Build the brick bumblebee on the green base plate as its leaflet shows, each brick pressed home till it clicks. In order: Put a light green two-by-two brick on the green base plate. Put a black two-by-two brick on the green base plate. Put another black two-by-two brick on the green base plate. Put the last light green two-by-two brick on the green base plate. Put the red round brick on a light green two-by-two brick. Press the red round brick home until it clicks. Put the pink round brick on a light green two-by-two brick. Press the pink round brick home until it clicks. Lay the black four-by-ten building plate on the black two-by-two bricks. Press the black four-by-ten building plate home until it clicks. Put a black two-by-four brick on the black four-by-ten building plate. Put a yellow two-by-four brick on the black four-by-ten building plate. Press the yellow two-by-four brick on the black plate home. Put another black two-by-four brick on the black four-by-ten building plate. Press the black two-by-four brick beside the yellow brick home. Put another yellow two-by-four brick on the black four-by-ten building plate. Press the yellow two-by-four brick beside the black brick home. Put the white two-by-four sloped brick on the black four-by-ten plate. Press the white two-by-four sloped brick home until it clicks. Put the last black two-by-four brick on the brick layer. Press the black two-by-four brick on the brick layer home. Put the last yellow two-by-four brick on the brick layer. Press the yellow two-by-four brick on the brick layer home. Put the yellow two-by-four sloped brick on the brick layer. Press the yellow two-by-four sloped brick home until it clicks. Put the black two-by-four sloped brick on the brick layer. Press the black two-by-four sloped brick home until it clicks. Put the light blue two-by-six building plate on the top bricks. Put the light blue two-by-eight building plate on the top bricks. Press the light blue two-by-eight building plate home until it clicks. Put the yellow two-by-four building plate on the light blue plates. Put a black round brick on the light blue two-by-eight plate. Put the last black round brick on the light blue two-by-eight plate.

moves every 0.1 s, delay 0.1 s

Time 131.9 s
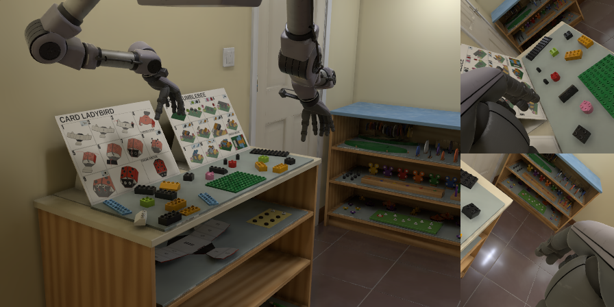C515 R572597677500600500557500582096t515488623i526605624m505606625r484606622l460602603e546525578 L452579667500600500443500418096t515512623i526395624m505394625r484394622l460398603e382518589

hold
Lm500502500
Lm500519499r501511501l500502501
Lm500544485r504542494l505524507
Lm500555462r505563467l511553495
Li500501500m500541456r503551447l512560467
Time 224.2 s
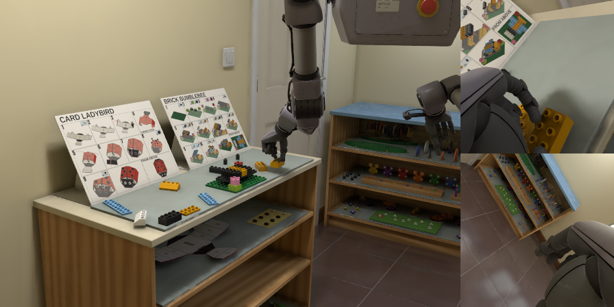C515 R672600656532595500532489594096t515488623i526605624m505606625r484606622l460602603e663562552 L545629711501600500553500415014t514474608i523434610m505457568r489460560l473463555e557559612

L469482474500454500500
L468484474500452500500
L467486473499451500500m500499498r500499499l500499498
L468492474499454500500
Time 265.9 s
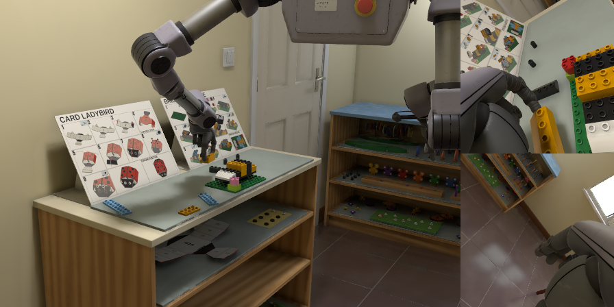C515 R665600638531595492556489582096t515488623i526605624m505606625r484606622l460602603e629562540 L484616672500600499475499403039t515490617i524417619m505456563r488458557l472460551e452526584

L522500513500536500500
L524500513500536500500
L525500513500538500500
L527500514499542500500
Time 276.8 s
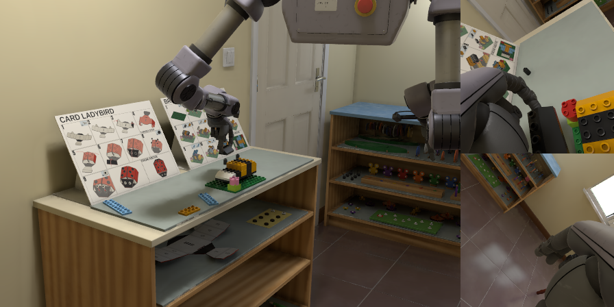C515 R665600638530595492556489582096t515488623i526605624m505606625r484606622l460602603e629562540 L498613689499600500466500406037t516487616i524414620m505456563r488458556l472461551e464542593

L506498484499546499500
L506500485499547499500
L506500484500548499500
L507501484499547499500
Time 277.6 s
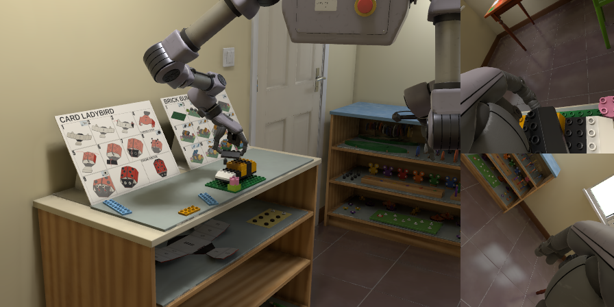C515 R665600638531595492556489582096t515488623i526605624m505606625r484606622l460602603e628562540 L503614675500600501401500513038t516487616i524415620m505455562r488457555l472460550e457534610

L503512493499521500500
L501509497499510501500
L500506499499503501500
hold
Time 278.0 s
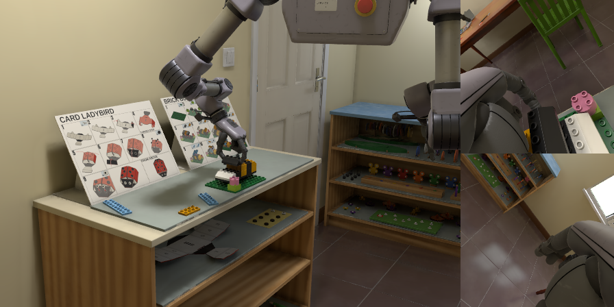C515 R665600638531595492556489582096t515488623i526605624m505606625r484606622l460602603e628562540 L505618671500600500411500546038t516487616i524415620m505455562r488457555l472460550e467544612

hold
hold
L499501502500500499500
L497503502499500498500
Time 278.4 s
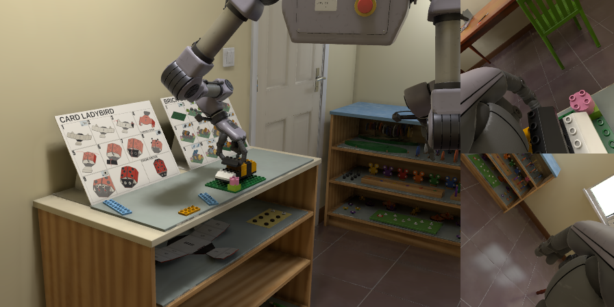C515 R665600638531595492556489582096t515488623i526605624m505606625r484606622l460602603e629562540 L505619671500600500411500546038t516487616i524415620m505455562r488457555l472460550e468544612

L497508502
L499512501
L502510500
L502506501
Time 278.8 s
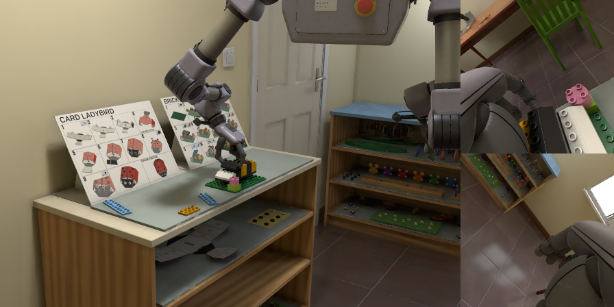C515 R665600638531595492556489582096t515488623i526605624m505606625r484606622l460602603e629562540 L504622672502600499411502546038t516487616i524415620m505455562r488457555l472460550e470546613

L500504502
L500504501
hold
hold
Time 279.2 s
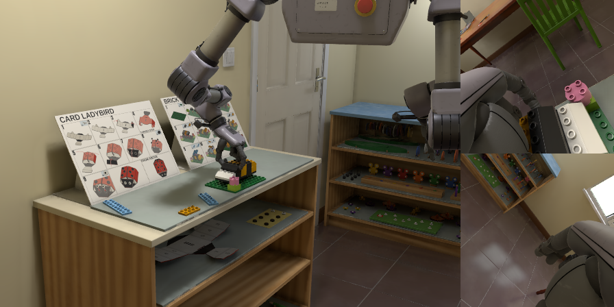C515 R665600638531595492556489582096t515488623i526605624m505606625r484606622l460602603e629562540 L504624672502600499411502546038t516487616i524414620m505455562r488457555l472460550e472547613

Lt500495500i499509500
L500501500t500498500i500503500
L500500500t500500501i500500501
L500498500t500500501i500499501
L500489500t500501502i500499502
L499480501500501500500t500501503i500499503
L492479506500504500500t500502505i500498504
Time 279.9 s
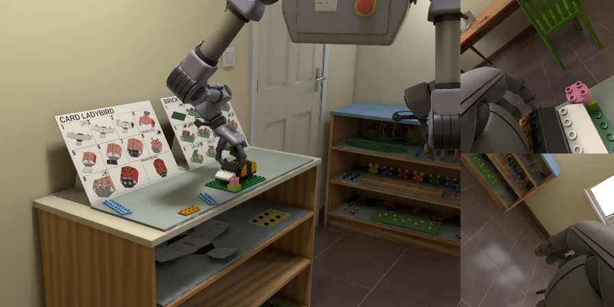C515 R665600638531595492556489582096t515488623i526605624m505606625r484606622l460602603e629562540 L504622672502600499411502546040t515489617i524412621m505455562r488457555l472460550e470546613

L485485511500508501500t500504506i500498503m500501505r500502504l500502504
L481496514501510501500t500504505m500501506r500503506l500501504
L482506514501509501500t500503502m500500506r500503507l500501505
L489510508500506501500t500503501m500500506r500501506l500501505
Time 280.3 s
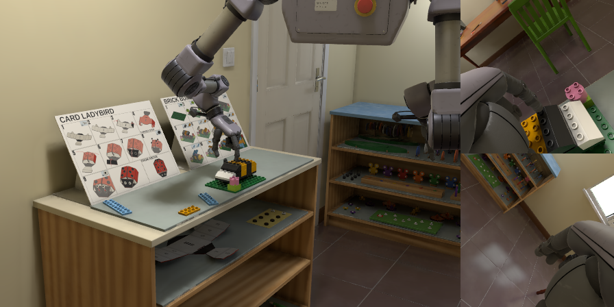C515 R665600638531595492556489582096t515488623i526605624m505606625r484606622l460602603e629562540 L499616676501600500416501554045t515493623i524410625m505456566r488459559l473461553e468543618

L497509503t500503500m500500505r500500505
L500508499m500501504r500499503l500501503
L501509498
L501513496
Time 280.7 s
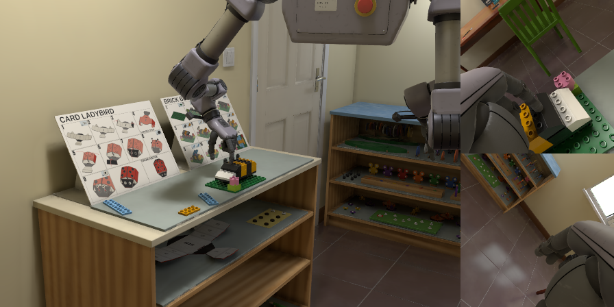C515 R665600638531595492556489582096t515488623i526605624m505606625r484606622l460602603e629562540 L496619679500600500419501559049t515496624i524409625m505456573r489460565l473462558e472545621

L502517494i500502501m500500501
hold
hold
L502508496i500502501
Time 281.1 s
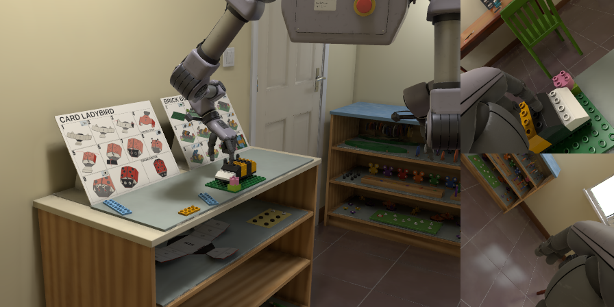C515 R664600639530595492556489582096t515488623i526605624m505606625r484606622l460602603e629562540 L496620679502600498419503559049t515497624i525409625m505456574r489460566l473462559e473546622

L501502498i500502501
L501498499
L500495500
hold
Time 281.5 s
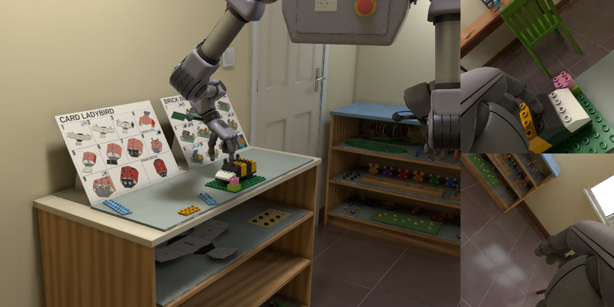C515 R665600638531595492556489582096t515488623i526605624m505606625r484606622l460602603e629562540 L496620678501600498419502559048t515497624i524411626m505456574r489460566l473462559e472546621

L500498500i500499500
hold
hold
L495496498500501500500t500499499l500500501
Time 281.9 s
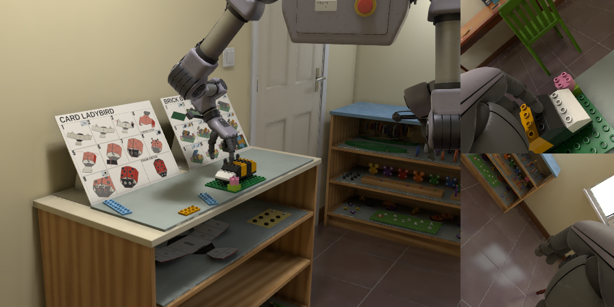C515 R665600638531595492556489582096t515488623i526605624m505606625r484606622l460602603e629562540 L496619678500600500419500559048t515497624i524411626m505456574r489460566l473462559e471545620

L490493496500502500500t501495493i500504495
L481494494500504500500t501491488i500507490
L475500491500505500500t500490486i499509487
L474513490500504500500t500490490i500509488
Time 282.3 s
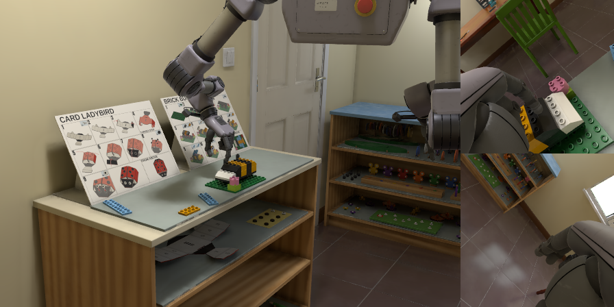C515 R665600638531595492556489582096t515488623i526605624m505606625r484606622l460602603e629562540 L492617677500600500421500561040t516491618i524416621m505456574r489460566l473462560e467542620

L478524492500504500500t499490495i499509493
L487527495t500497498i500504497
L495521498t500497500i500503500
L498513499t500499500i500501500
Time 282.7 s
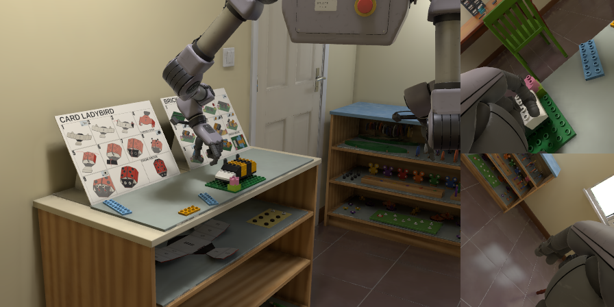C515 R665600638531595492556489582096t515488623i526605624m505606625r484606622l460602603e629562540 L483624674500600500424500565023t515480608i523426610m505456574r489460566l473462560e468543620

Lt501496500i500503499m500500499r500500499l500500499
Lt500501500i500502500m500500501r500500501
L500500500500501500500t500501500i500501500m500500501
Lt500498499i500503499m500500499r500500499
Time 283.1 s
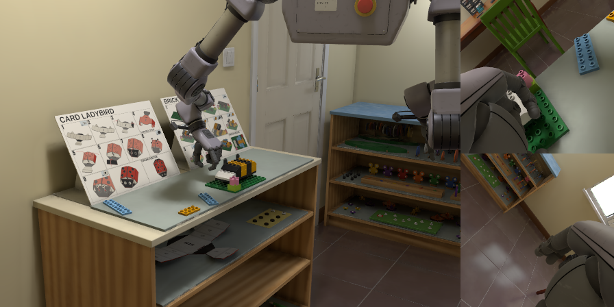C515 R665600638531595492556489582096t515488623i526605624m505606625r484606622l460602603e629562540 L483628673500600500424500565020t516478608i523429609m505456574r489460565l473462559e471545621

Lt500499500i500501500m500500499r500500499l500500501
Lt500499500i500501500 B500500501
Lm500500501r500500501 B502496508
B506489520
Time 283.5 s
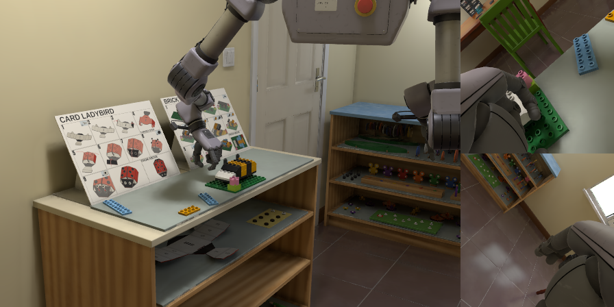C515 R665600638531595492556489582096t515488623i526605624m505606625r484606622l460602603e629562540 L482628673500600500425500566019t516478608i523430609m505456574r489460565l473462560e471545621

B511480535
B515472549
L501500500 B518466561
B521463568
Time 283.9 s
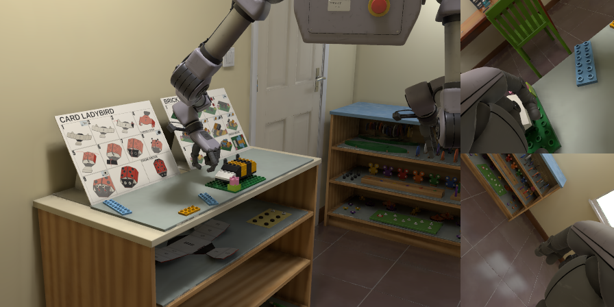C515 R666600648531595495548489587096t515488623i526605624m505606625r484606622l460602603e640562547 L481628666500600500419500559019t516477608i523430609m505456574r489460566l473462560e475545613

B523461573
B523461574
B522461573
B521463569
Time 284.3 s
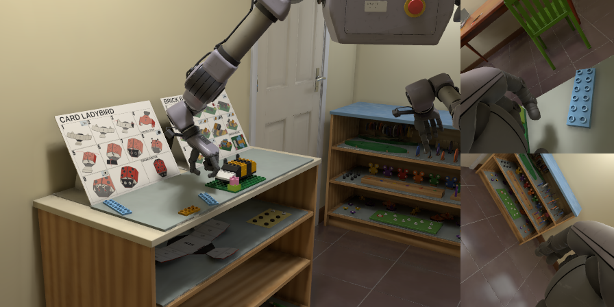C515 R667600670532595501529489595096t515488623i526605624m505606625r484606622l460602603e661562565 L482628649500600500409500541019t516477608i523430609m505456574r489460566l473462560e487545596

B518468559
B514475548
B510481535
B505489520
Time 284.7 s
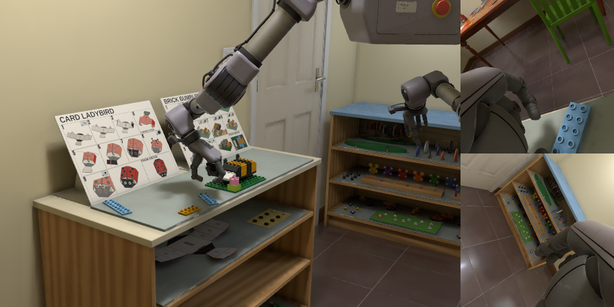C515 R663600689531595507511489599096t515488623i526605624m505606625r484606622l460602603e677562585 L486628635500600500403500523019t516477608i523430609m505456574r489460566l473462560e500545583

hold
hold
hold
hold
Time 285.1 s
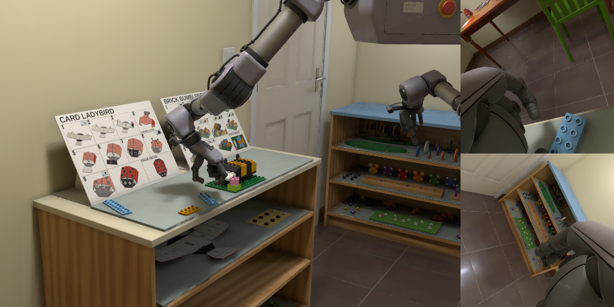C515 R662600692531595508507489599096t515488623i526605624m505606625r484606622l460602603e680562589 L487628632500600500402500520019t516477608i523430609m505456574r489460566l473462560e503545580

hold
hold
L499518500
L498534500
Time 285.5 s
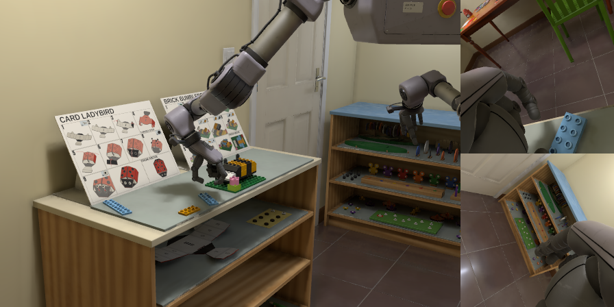C515 R662600692531595508507489599096t515488623i526605624m505606625r484606622l460602603e680562589 L487628632500600500402500520019t516477608i523430609m505456574r489460566l473462560e503545581

L501531501
L501517501t500498500i500501500
L499506500t500495500i500505500
L499503500
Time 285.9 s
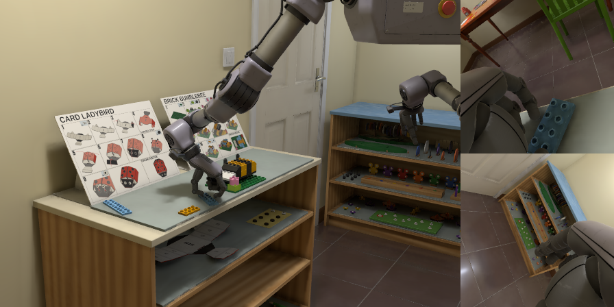C515 R662600692531595508507489599096t515488623i526605624m505606625r484606622l460602603e680562589 L486639632501600500402501520019t516477608i523430609m505456574r489460566l473462560e508549590

Li500505500
Lt500501500i500501500
Lt501497498i500505498m500500498r500500498l500500498
L500499500t501492497i499509496m500500497r500500497
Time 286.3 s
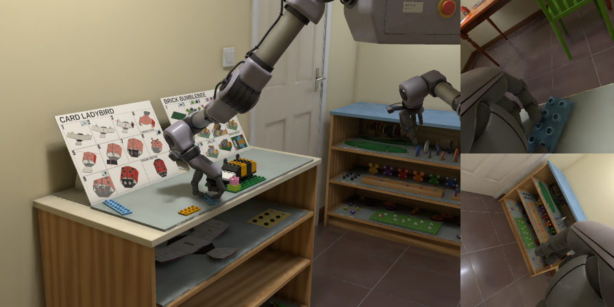C515 R662600692531595508507489599096t515488623i526605624m505606625r484606622l460602603e680562589 L486639632500600500402500520015t516475609i523434610m505456574r489460566l473462560e508549590

L501489502500499500500t501490496i499510495m500500497l500500497
L503476505500497500500t501489496i499511495m500500497r500500497
L508463517500494500500t501488496m500500497r500500497l500500498
L514457530500490500500t502488496m500500497l500500498
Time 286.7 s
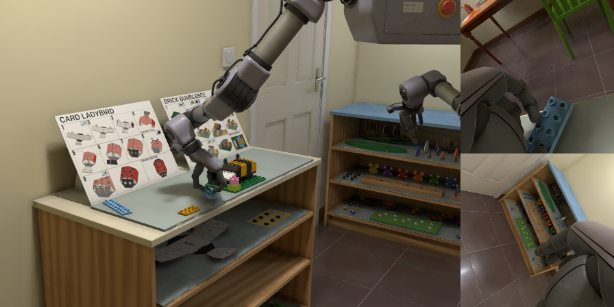C515 R662600692531595508507489599096t515488623i526605624m505606625r484606622l460602603e680562589 L487633633500600500401500517014t515475608i523434609m505456571r489460562l473462557e506548586

L521462544500486500500m500500497r500500497l500500498
L524472551500482500500
L526486554500481499500m500500497r500499497l500499498
L526494554500482499500
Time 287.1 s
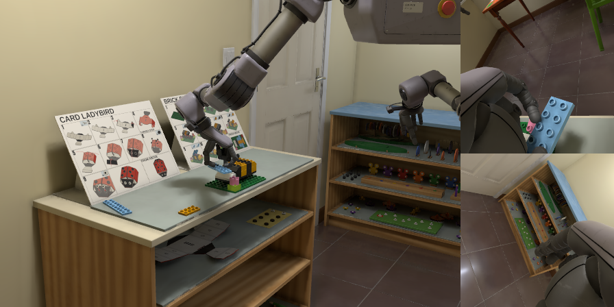C515 R662600692531595508507489599096t515488623i526605624m505606625r484606622l460602603e680562589 L496618652499600499400499495014t514475609i523434609m505456567r489460559l473462555e504546585

L525499553501482500500m500500497r500499498l500499498
L523500548501483501500
L518501536500488500500
L511502523500493500500m500499498r500499499l500499498
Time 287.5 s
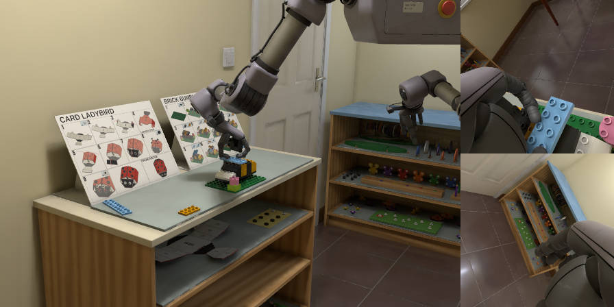C515 R662600692531595508507489599096t515488623i526605624m505606625r484606622l460602603e680562589 L507618673500600499404499470014t514475609i523435609m505456564r488459557l473461552e514552597

L504503511500496501500
L501504503
L500503499501500500500
hold
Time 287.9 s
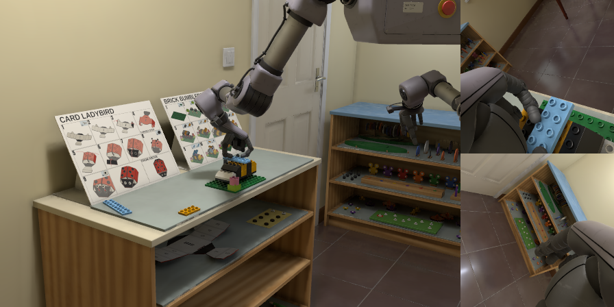C515 R662600692531595508507489599096t515488623i526605624m505606625r484606622l460602603e680562589 L508619678499600499406499466015t514475609i523435609m505455562r488458556l472460551e518554602

hold
hold
L500501500499499501500
L500503500498499501500
hold
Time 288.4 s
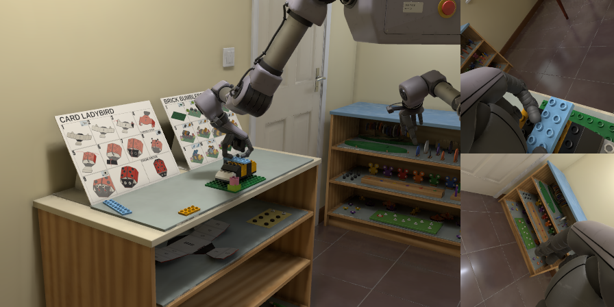C515 R662600692531595508507489599096t515488623i526605624m505606625r484606622l460602603e680562589 L508619677499600499406499465015t514475609i523435609m505455562r488458556l472460551e518554602

L500502500
L500503500
L500505500t504488495r500499500
L501508499
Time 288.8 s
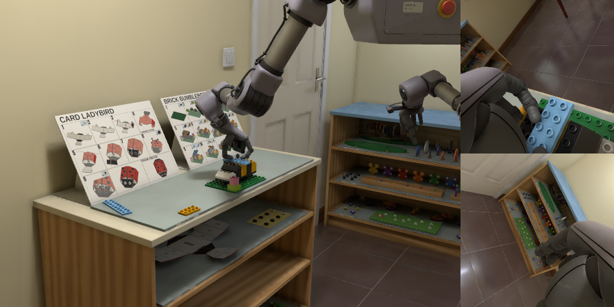C515 R662600692531595508507489599096t515488623i526605624m505606625r484606622l460602603e680562589 L508621677499600498406498465015t514475609i523435609m505455562r488458556l472460551e518554603

L502513497
L503517495
L504519493t501489497
L504517493499499500500
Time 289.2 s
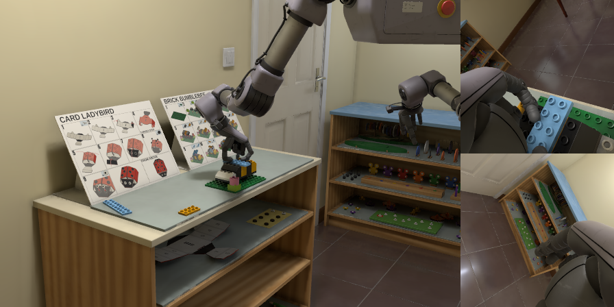C515 R662600692531595508507489599096t515488623i526605624m505606625r484606622l460602603e680562589 L508622678498600498406498465015t515475607i523433608m505455562r488457556l472460551e519554603

hold
hold
L503510496t502490499i499511499
L501504498500500500500t501492500i499509500
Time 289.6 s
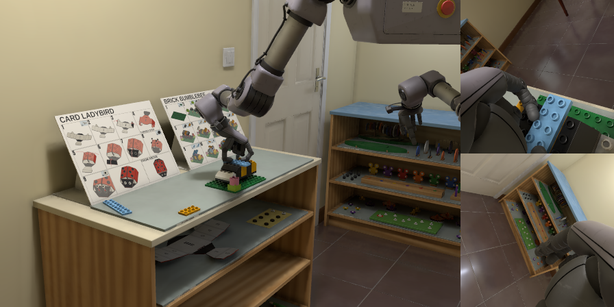C515 R662600692530595508507489599096t515488623i526605624m505606625r484606622l460602603e680562589 L508623678498600498406498465016t515475606i523433607m505455562r488457556l472460551e519555603

L500502499t501494500i499508500
L500501500t501496500i499505500m500500501
L499500500r500501501l500500501
L499499500t501497500i500503500m500500503r500501502l500500502
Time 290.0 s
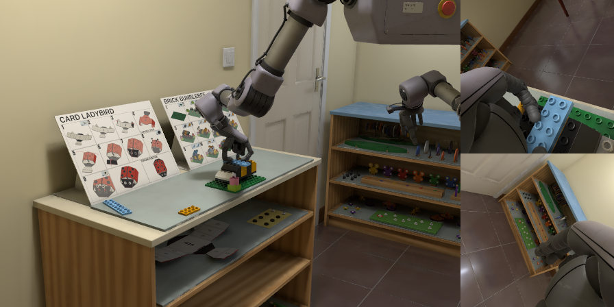C515 R662600692531595508507489599096t515488623i526605624m505606625r484606622l460602603e680562589 L508622678498600498406498465015t515475608i523434609m505455562r488457556l472460551e519555603

L499495500t501498500m500501504r500502503l500501503
L499491499m500501504r500501504l500501503
L498491498500499500500t500499499i500502499m500501504l500501503
L495494495500495500500t500501500i500496500m500500506r500501506l500501505
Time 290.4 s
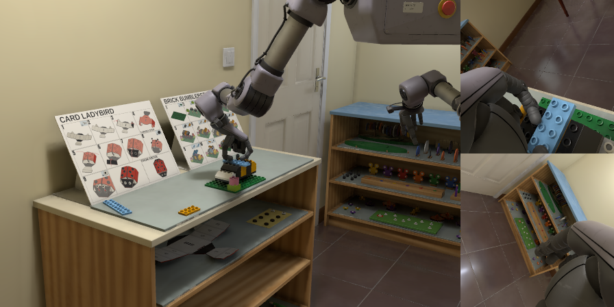C515 R662600692531595508507489599096t515488623i526605624m505606625r484606622l460602603e680562589 L508620678498600499406498465012t516474608i522436609m505456567r488459559l473461554e518554602

L483497487500484500500t500504500i501493501m500500506r500501505
L470500477500473500500m500500505r500501505l500501504
L457501466501462499500
L450501461501455499500r500500501
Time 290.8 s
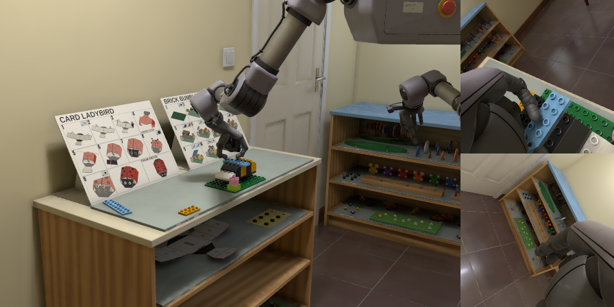C515 R662600692531595508507489599096t515488623i526605624m505606625r484606622l460602603e680562589 L501619672498600498416497446018t515476608i523431610m505456573r489460565l473462559e511552591

L447500459501452500500
L446500459501451500500
L449500461501453500500
L451500463501455501500
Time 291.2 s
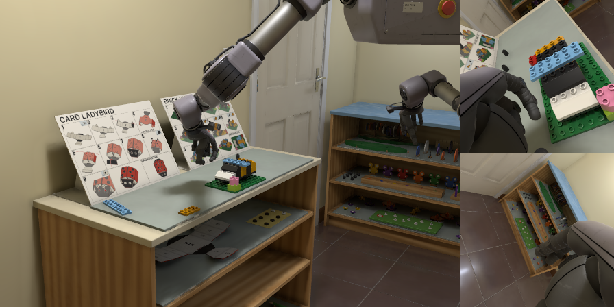C515 R662600692530595508507490599096t515488623i526605624m505606625r484606622l460602603e680562589 L480619656500600498468498405019t516477608i523430610m505457574r489460566l473463560e497536566

L456500466501460501500
L458500467501461501500
L459500468501462501500
L459501468501462501500
